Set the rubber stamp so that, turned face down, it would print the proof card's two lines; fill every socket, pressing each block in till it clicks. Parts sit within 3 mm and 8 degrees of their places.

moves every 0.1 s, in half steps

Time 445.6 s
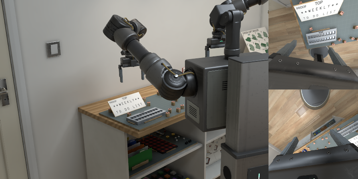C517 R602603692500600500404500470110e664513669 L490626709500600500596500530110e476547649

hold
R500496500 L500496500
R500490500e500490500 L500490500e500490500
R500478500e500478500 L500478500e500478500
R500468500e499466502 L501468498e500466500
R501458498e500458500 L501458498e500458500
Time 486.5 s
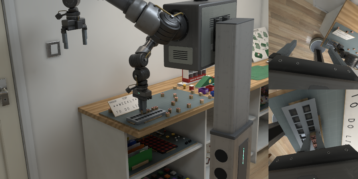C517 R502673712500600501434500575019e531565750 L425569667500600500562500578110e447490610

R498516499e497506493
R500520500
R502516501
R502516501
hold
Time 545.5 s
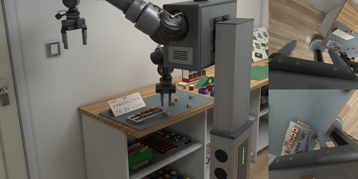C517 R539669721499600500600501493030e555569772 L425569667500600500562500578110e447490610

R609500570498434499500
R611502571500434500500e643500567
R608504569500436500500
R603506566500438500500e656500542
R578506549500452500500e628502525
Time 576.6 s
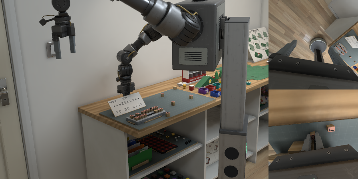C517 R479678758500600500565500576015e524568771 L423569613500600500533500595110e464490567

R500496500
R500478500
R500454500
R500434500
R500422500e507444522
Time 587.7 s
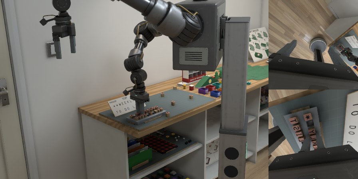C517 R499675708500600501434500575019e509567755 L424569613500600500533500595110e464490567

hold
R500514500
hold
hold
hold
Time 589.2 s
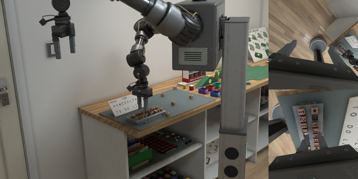C517 R505669708500600500420500559030e510563758 L423569613500600500533500595110e464490567

R585500503500418500500e523518523
R587500504500414500500e532530527
R590500503500412500500e531534522
R588502502501414498500e525532517
R587502504501414498500e532540517
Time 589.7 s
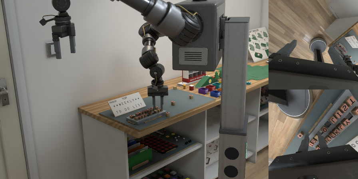C517 R526669709500600500400500491030e517570763 L423569613500600500533500595110e464490567

R580504504500420500500e535540517
R563508504500438500500e528534512
R540508501500460500500e515522503
R519506501501480498500
hold
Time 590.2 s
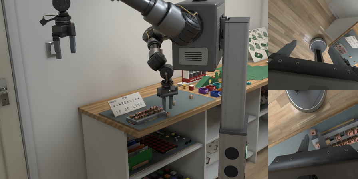C517 R537670710500600500412500453030e522577765 L423569613500600500533500595110e464490567

hold
R500500500
hold
R503510499
R503524499500498500500
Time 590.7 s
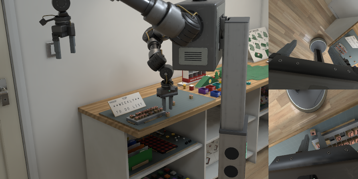C517 R537671710500600500412500453030e522577765 L423569613500600500533500595110e464490567

R503534499
R500532500
R500524500
R500514500
R500506500499500502480
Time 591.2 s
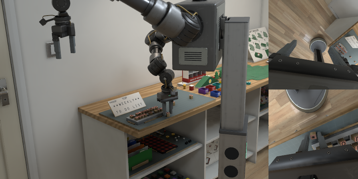C517 R538677710500600500412500452030e526582766 L423569613500600500533500595110e464490567

hold
hold
hold
R500486500
R500460500
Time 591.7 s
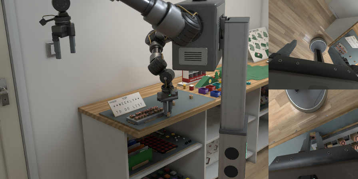C517 R538676710500600500412500452019e526581766 L423569613500600500533500595110e464490567

R494442498500506500500
R481444496500516500500
R457460492501534498500
R429480487501558498500
R408494483500576500500e464468475
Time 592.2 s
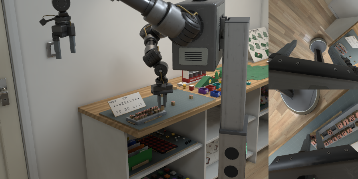C517 R528666708500600500402500479019e518572764 L423569613500600500533500595110e464490567

R399500481500584500500
R394500481500586500500
R393500480500590500500
R394500481499588502500
R399502481499586502500
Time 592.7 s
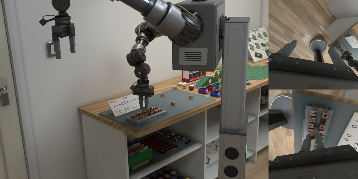C517 R502666703500600500414501550019e511568757 L423569613500600500533500595110e464490567

R414504484499572502500
R439508490502550501500
R465506495502528501500
R487504498500512500500
hold
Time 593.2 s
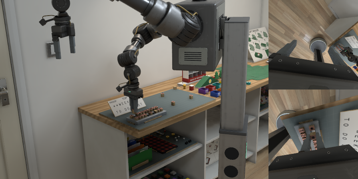C517 R491667701500600500434500575019e508569752 L423569613500600500533500595110e464490567

hold
hold
R503512499
R503526499
R503530499
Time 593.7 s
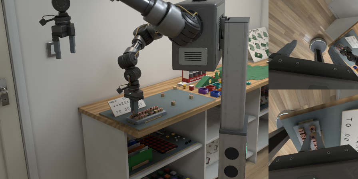C517 R491671701501600500434501575019e509571752 L423569613500600500533500595110e464490567

R500524500
R498518499
R498516499
R498514499
R500516500
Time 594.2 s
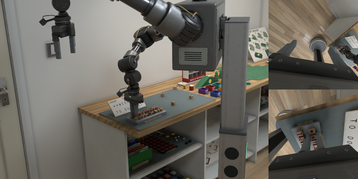C517 R491675701500600500434500575019e509574751 L423569613500600500533500595110e464490567

R500514500
R501516498
hold
R500516500500500500500
hold
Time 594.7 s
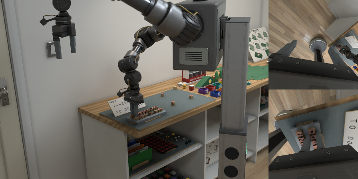C517 R491675701500600500434500575019e509575750 L424569613500600500533500595110e464490567

hold
hold
R500508500500500500510
R500502500500500500511
R500500500
hold
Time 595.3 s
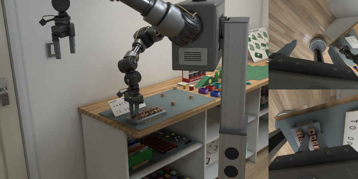C517 R491675701500600500434500575030e509575750 L423569613500600500533500595110e464490567

hold
R503496499
R501482498
R501470503500502500500
R506466516500510500500
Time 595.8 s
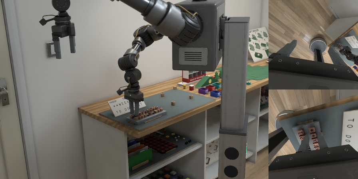C517 R491671701500600500434500575030e509573751 L423569613500600500533500595110e464490567

R518474537500524500500
R535486573500546500500e545484569
R548496606498564499500
R560500628498578499500
R562502632500584500500
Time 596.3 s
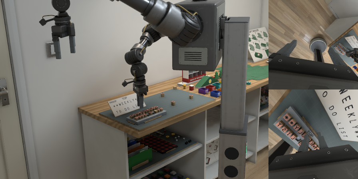C517 R501669723500600500476500597030e522570768 L423569613500600500533500595110e464490567

R562502635500586500500
R561500634500586500500
R561500630500582500500
R562500632500584500500e616474560
R562500635500584500500
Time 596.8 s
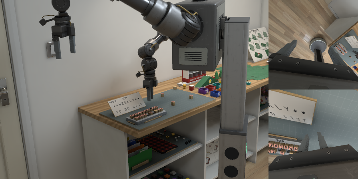C517 R516669756500600500547500588030e551566789 L423569613500600500533500595110e464490567

R561500634500584500500
R562500632500584500500
R562500632500584500500
R560502631500582500500
R556504623501576498500
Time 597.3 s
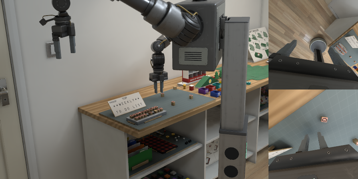C517 R531669788500600499593501537030e576560796 L423569613500600500533500595110e464490567

R542508594501558498500
R529508561500538500500
R512506528500518500500
hold
hold
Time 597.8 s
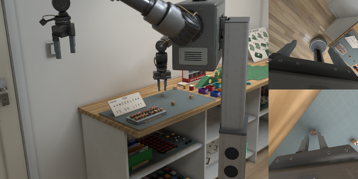C517 R536671799500600499599500514030e582560796 L423569613500600500533500595110e464490567

R501500498502500501500
R501500498
hold
hold
R500516500500496500500e488500499
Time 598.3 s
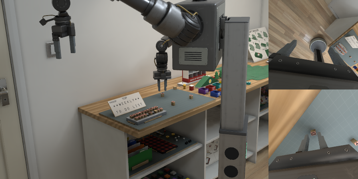C517 R536671799499600500599501514030e582560796 L423569613500600500533500595110e464490567

R501530498500494500500e482508498
R501534498e481516496
R501528498e491516496
R500518500
R500508500500500500480
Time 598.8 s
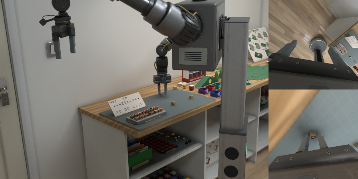C517 R537677799500600500599500516030e579562795 L423569613500600500533500595110e464490567

R500502500
hold
hold
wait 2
R500496500
R500472500
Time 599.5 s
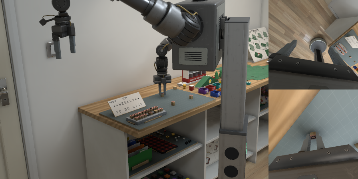C517 R537678799500600500599500516019e579562795 L423569613500600500533500595110e464490567

R499448497500498500500
R496440485500488500500
R492450463500474500500
R483470425500448500500
R475488391500426500500
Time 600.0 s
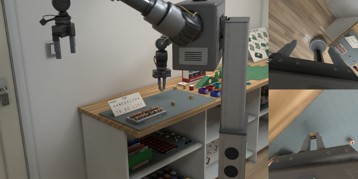C517 R535666792499600500594501533019e582557797 L423569613500600500533500595110e464490567

R471500369500410500500
R470500363500406500500
R470500360498404499500e418522485
R470500360498404499500e400526475
R470500363500404500500e390528466
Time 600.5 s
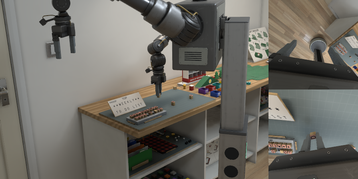C517 R528666762500600500550500587019e565562794 L423569613500600500533500595110e464490567

R471500361500404500500e382532456
R470500360500404500500
R470500360500406500500
R472502364500408500500
R473504370500412500500
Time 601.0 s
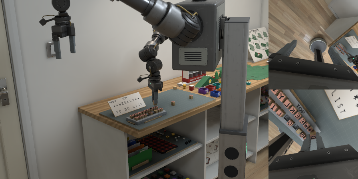C517 R520666725500600500464500593019e535571779 L423569613500600500533500595110e464490567

R479506403500434500500
R487506438500458500500
R495506472500478500500
R498502492
hold
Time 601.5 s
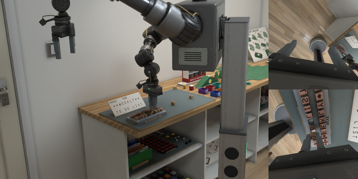C517 R517667711500600500434500575019e522575767 L423569613500600500533500595110e464490567

R500500500
hold
R500508500
R502520501e503506499
R503528502
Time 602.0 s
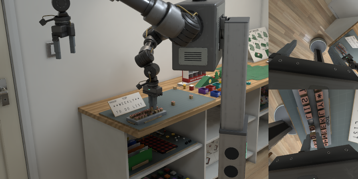C517 R517669711500600500434500575019e523575767 L423569613500600500533500595110e464490567

R502528501
R500522500
R498516499
R498514499
R500514500
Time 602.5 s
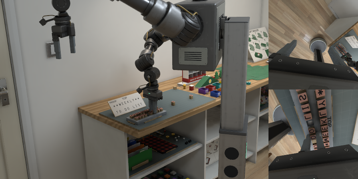C517 R517674711500600500434500575019e524579766 L423569613500600500533500595110e464490567

R500514500
R502516501
R500518500
hold
hold
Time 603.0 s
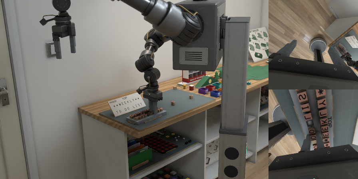C517 R517675711500600500434499575019e524579766 L424569613500600500533500595110e464490567

hold
R500510500498500499510
R500502500498500499511
R500500500
hold
hold
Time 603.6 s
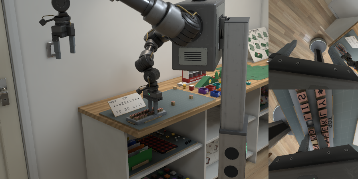C517 R517675711500600500434500575030e524579766 L423569613500600500533500595110e464490567

R503494499
R501480498
R501464503
R504462515500508500500
R513472538500518500500
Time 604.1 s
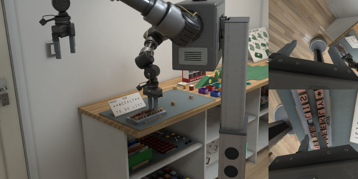C517 R517670712500600500435500576030e524575768 L423569613500600500533500595110e464490567

R527490574500534500500
R538502607500548500500
R545506628500556500500
R548504635500560500500e632462583
R548500635500560500500
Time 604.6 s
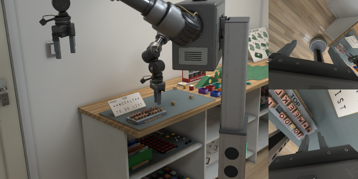C517 R526669737500600500469500595030e548569786 L423569614500600500533500595110e464490567

R546498634500562500500
R546498634500562500500
R546500634500562500500
R547502637500562500500
R546500638502562501500
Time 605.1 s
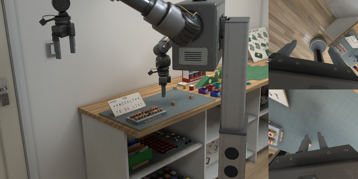C517 R536669766500600499516501599030e578560796 L423569613500600500533500595110e464490567

R546500634503560499500
R546500634501560498500
R546500634500562500500
R547500637500562500500
R546500634502562501500e513492502
